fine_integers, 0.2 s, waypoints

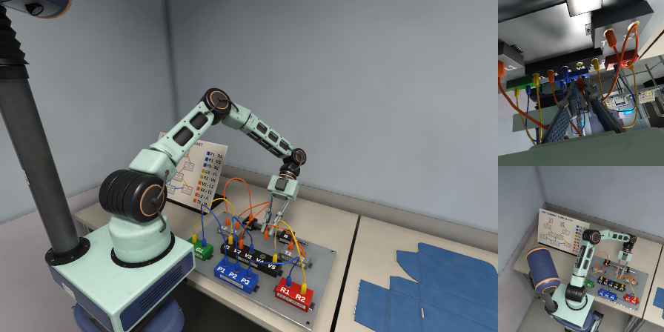R 340 -202 121, -77 -3 -64, 5 -100 -1, 14. Base. Camera -251 -463 617, 80 46 -39, 51 -86 2
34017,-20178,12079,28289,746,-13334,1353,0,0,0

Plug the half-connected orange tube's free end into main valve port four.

31665,-20650,10759,28264,448,-13586,644,-7,14,1
